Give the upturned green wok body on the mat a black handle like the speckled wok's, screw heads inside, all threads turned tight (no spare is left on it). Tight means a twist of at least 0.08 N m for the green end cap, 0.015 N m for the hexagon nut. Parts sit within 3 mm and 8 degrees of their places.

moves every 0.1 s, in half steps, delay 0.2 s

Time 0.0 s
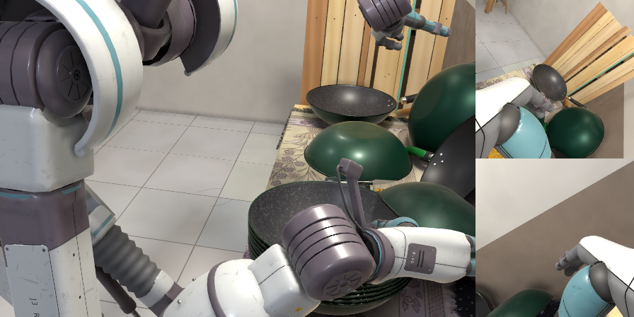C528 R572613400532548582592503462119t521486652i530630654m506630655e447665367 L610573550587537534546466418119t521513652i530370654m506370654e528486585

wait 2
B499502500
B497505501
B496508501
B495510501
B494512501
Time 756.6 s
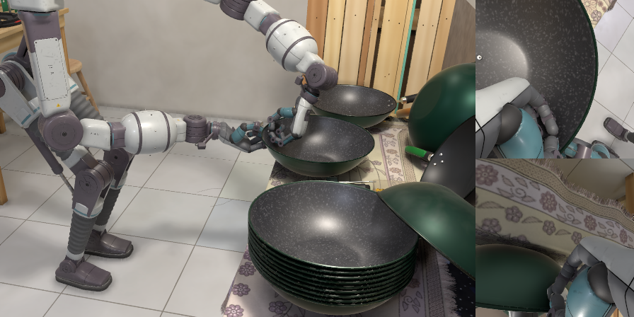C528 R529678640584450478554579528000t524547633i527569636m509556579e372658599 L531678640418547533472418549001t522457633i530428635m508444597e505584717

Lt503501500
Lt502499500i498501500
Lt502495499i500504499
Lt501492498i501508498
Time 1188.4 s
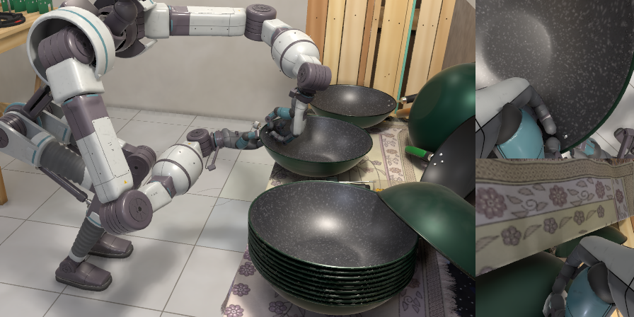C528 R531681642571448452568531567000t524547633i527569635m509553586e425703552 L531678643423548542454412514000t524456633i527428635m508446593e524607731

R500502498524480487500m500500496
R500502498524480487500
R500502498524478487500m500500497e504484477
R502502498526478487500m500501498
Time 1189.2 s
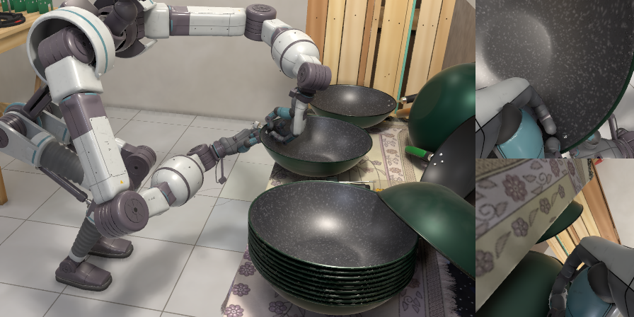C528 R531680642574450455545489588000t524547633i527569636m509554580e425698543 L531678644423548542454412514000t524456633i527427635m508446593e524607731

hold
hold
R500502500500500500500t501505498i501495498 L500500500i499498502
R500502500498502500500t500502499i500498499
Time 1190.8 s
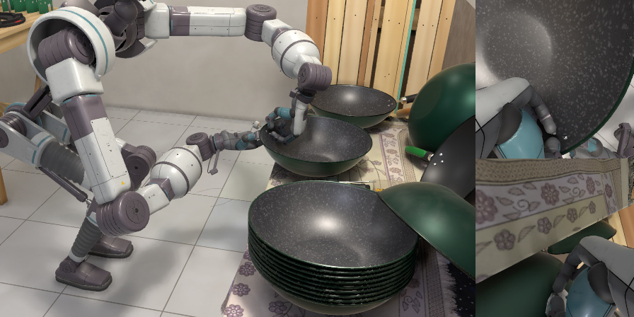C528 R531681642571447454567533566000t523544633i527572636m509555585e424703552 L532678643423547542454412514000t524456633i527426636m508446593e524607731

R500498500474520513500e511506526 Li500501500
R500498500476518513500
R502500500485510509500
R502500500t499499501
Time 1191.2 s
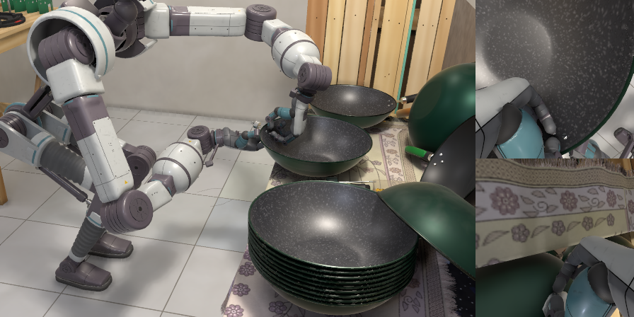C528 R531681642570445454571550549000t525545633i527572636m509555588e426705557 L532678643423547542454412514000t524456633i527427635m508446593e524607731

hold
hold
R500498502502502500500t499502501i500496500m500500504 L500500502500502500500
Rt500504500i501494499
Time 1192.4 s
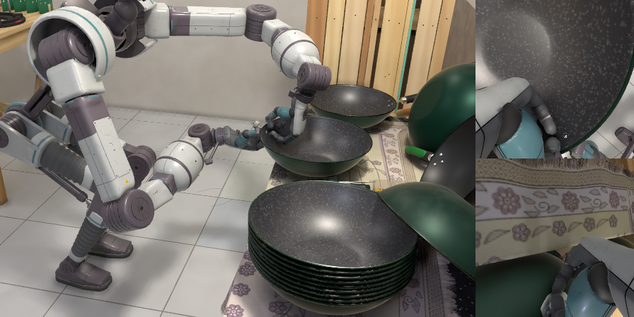C528 R531681643569446452571543556000t523546634i527569635m509554589e425705558 L531678644423548543454412515000t524456633i527428635m508446593e524607731

R500500498526480487500m500500496
R500500498526480487500m500500496
R500500498526478487500 Li499498502
R500500498522480487500t502507497m500500496
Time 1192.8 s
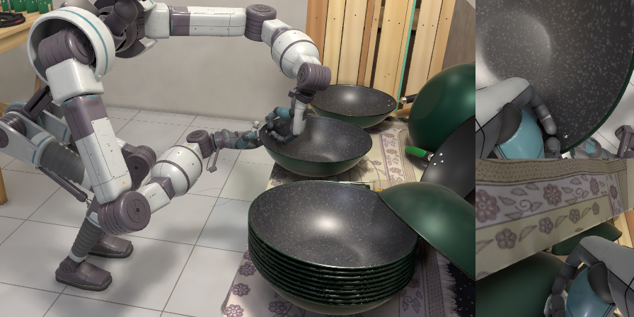C528 R531681642571449452565523572000t523546633i527569636m509554584e424704552 L531678644423548543454412515000t524456633i527428635m508446593e524607732

R502500500513488493500
R502502500m500501497
hold
hold
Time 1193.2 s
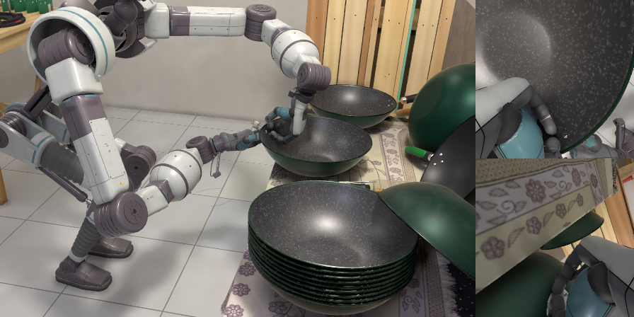C528 R531681643572449453561514578000t523546633i527569636m509555580e423703549 L531678644424548543454412515000t524456633i527428635m508446593e524607732

R502500498511490494500e505490487
R500500498522482487500
R500502498524480487500
R502502498524480487500 Li499498501
R502502498525480485500
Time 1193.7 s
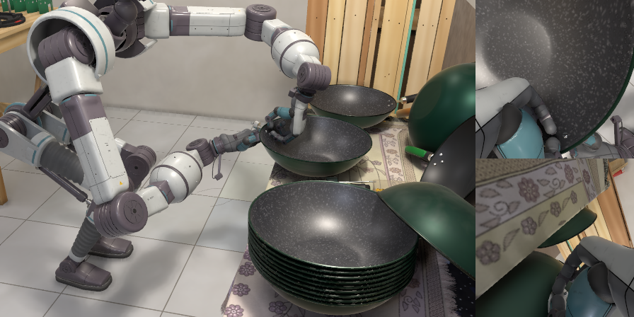C528 R531681642573450454554502584000t523546633i527569636m509555579e423701546 L531678644424548543454412515000t524456633i527428635m508446593e524607731

R502502498524482485500
R502502500515490491500 Li499497501
Li499497502
hold
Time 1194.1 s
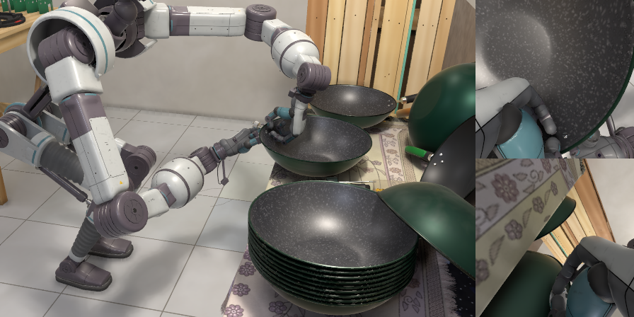C528 R531681642574450455542481589000t522546633i527569636m509555579e424699544 L531678644424548543454412515000t524456633i527427635m508446593e524607732

hold
Rt502504498i501497498 L500502500
R502502498498500500500t499500500i500499500 L502500500
R502502500489506506500t500499500i500501500e500498498 L506500499
R500500500480514512500 L508500498
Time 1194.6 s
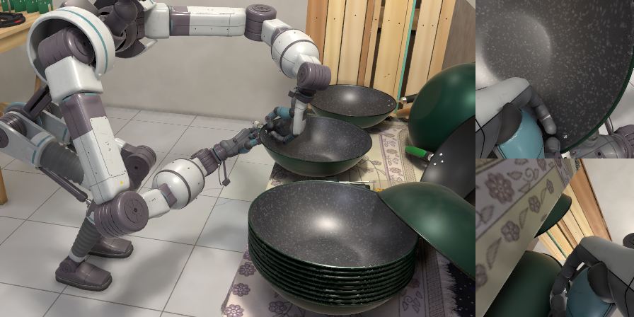C528 R531681642574450455542481589000t522546633i527569636m509555579e424699544 L532678644424548543454412515000t524456633i527427636m508446593e524607731

R500498502474518513500t501498500i500502500 L508504498i500500499
R500500502474520513500t500498500 L508508498i500502498
R500500502476520513500t501499500i500503500m500499505 L506508499
R500500502476520515500m500499507e498512521
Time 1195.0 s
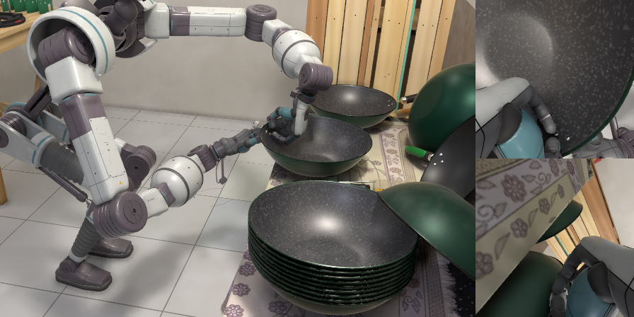C528 R531681642573449455552498585000t523545633i527570636m509555579e422701546 L533678643423547544454412515000t524456633i526425636m508446593e525608730

R500500502474520513500m500499509 Li500501500
R500500500474520513500t501500500m500500507
R500500500476522513500m500500506
R500500502476522513500
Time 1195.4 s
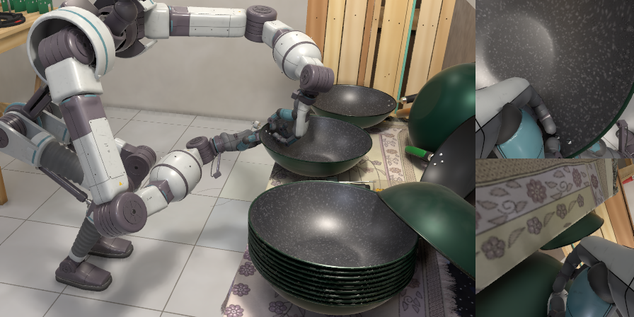C528 R531681643572448453563520575000t523544633i527573636m509554587e422704551 L534679643423547544454412515000t524456633i527427635m508446593e525608730

R500500502476520513500e509508527
R502500500474518513500
R502500500474518513500
R502500500476518513500
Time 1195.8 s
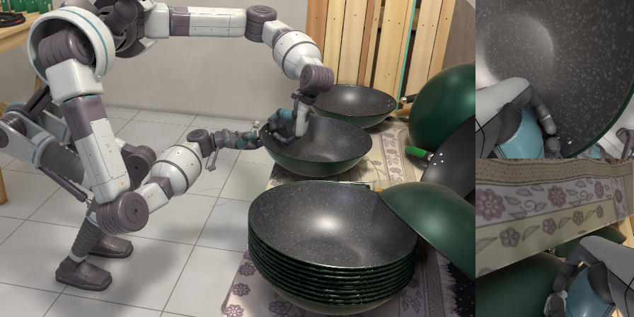C528 R531681643570446453570539559000t524544633i527573636m509554592e423706557 L534679643423547544454412515000t524456633i527427636m508446593e525608730

R500498500485512509500
hold
hold
Rt500499500
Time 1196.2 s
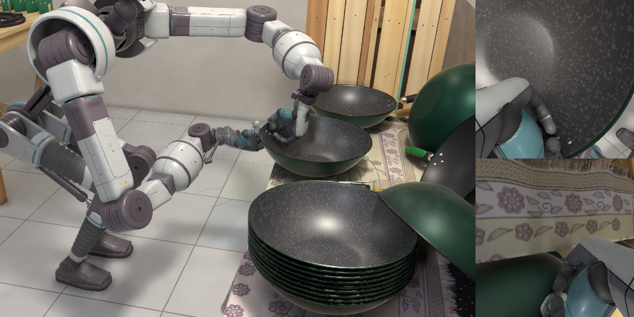C528 R531681643570445454572553545000t524545633i527573636m509554592e424707561 L534679643423547544454412515000t524456633i527427636m508446593e525608730

Rt500501500i500498500m499500501
Rt500504500i500495500
Ri500495500
Rt500504500i500495500
Rt500500499i500499499
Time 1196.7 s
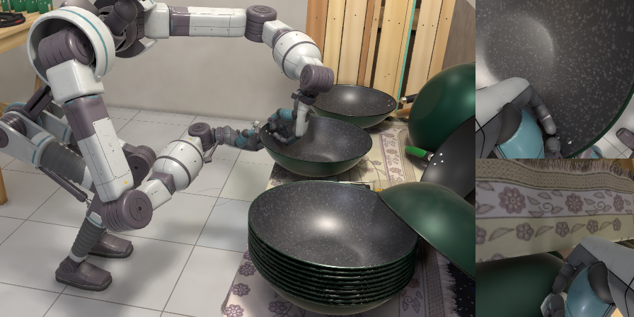C528 R531681643570445453572553545000t524547634i527570636m508554593e424707561 L534679643423547544454412515000t524456633i527427636m508446593e525608730

Rt501503498i501497498m500500498
Rt501505496i501495496m501499496
Rt501506497i501494497
Rm500500496
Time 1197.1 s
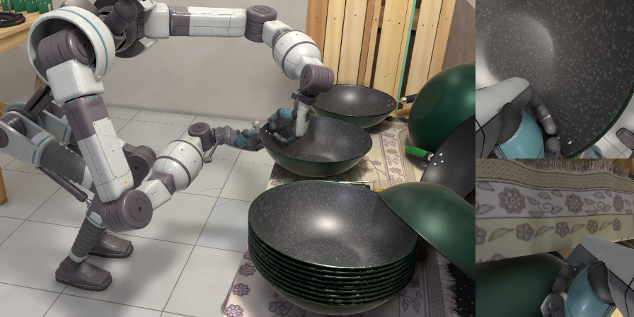C528 R531681643570445453572553545000t524547633i527569635m509554590e424707561 L534679643423547544454412515000t524456633i527427636m508446593e525608730

Rm500500496
Rm500500496
Rm500500496
hold
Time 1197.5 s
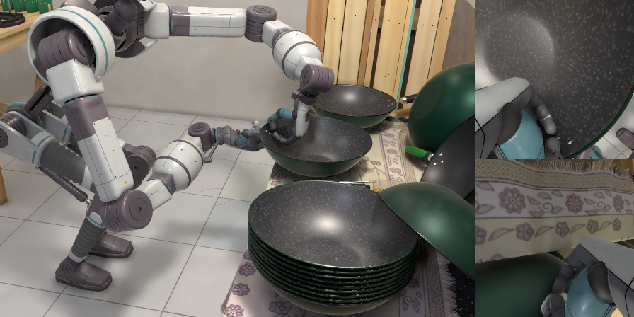C528 R531681643570445453572553545000t524547633i527569635m509553585e424707561 L534679643423547544454412515000t524456633i527427636m508446593e525608730

Rm500500496
hold
R500500500502500500500
R500500500511492494500m500501498
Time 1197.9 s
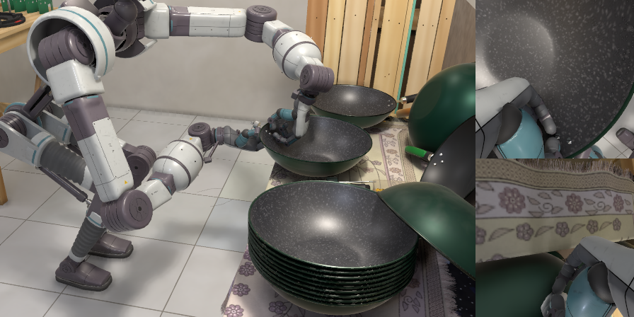C528 R531681643570445453572553546000t524547633i527569635m509553581e424707561 L534679643423547544454412515000t524456633i527427636m508446593e525608730

R500500500522486487500e497492476
R498500498526482487500
R498500500526480487500m500502499
R500500500524480487500
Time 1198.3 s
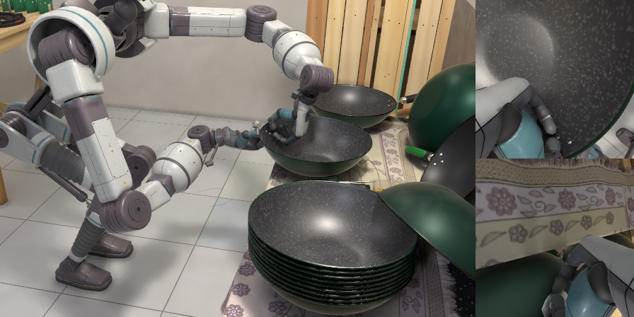C528 R531681642570447452571540558000t524547633i527569635m509554580e423706557 L534679643423547544454412515000t524456633i527427636m508446593e525608730

R500500500524480487500
R500500500524480487500
R500500498522480487500
R498500498515488493500
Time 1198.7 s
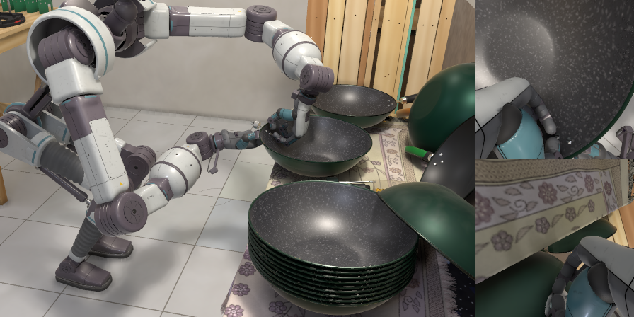C528 R531681643571449452563518575000t523547633i527569635m509556579e421704552 L534679643423547544454412515000t524456633i527427636m508446593e525608730

hold
Ri501496498
R500502500t502504498i501497499
Rm500499501
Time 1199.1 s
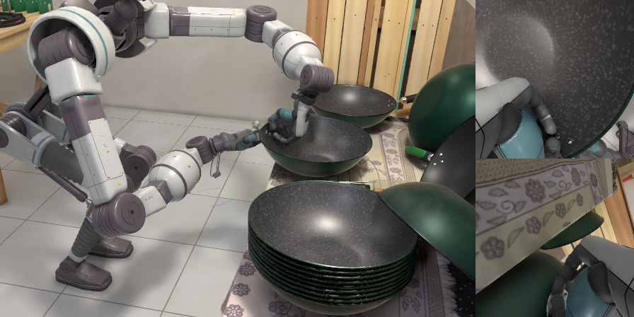C528 R531681642572449453561514578000t523547633i527569635m509556579e421703550 L534679643423547544454412515000t524456633i527427636m508446593e525608730

hold
R500502500502498498500t501505498i500496498
R500500500511490494500t501506497i500495497
R500500500520484490500t502507497i501494497m500501499e508488480
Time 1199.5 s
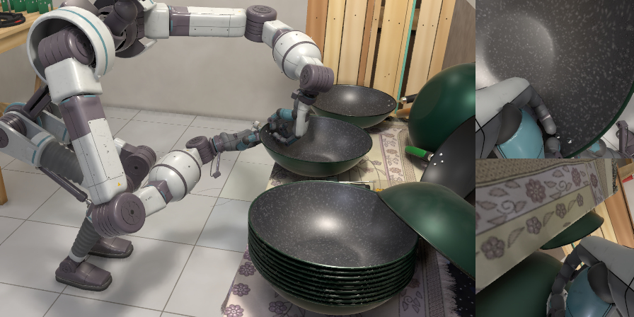C528 R531681642572449453561513579000t524547633i528569636m509555580e421703550 L534679643423547544454412515000t524456633i527427636m508446593e525608730

R500500500524480487500t502506497i501495497
R500502498524480487500t502504498i501497498
R500502498524480485500t502505498i501496498
R500502498524482485500t502506497i501495497
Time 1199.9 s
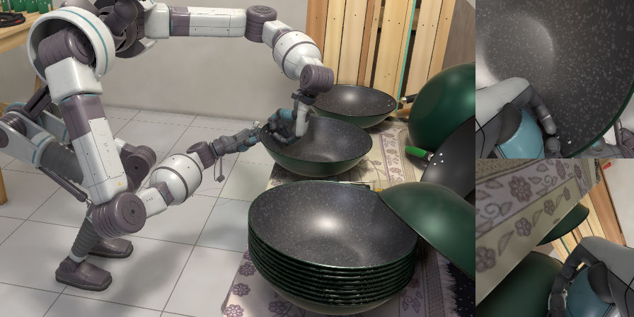C528 R531681642574450454548491587000t524547633i527569636m509556579e422701546 L534679643423547544454412515000t524456633i527427636m508446593e525608730

R500502500515490491500
Rt502507496i501494496
Rt502508496i501493496
R500502500500500500500i501492496
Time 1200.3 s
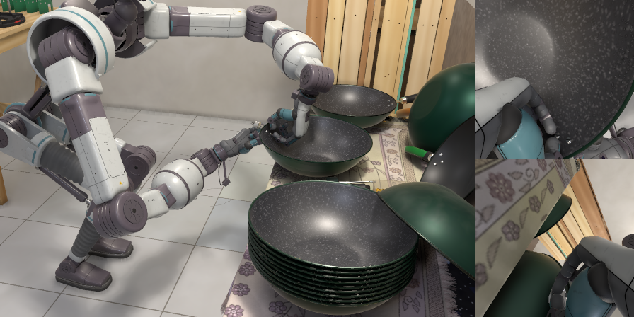C528 R531681642574450455542481589000t524547633i527569636m509556579e423700545 L534679643423547544454412515000t524456633i527427636m508446593e525608730

Rt502509496
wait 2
R500500500
R502500500
Rt502507496i502493496
Rt502505497i501495497
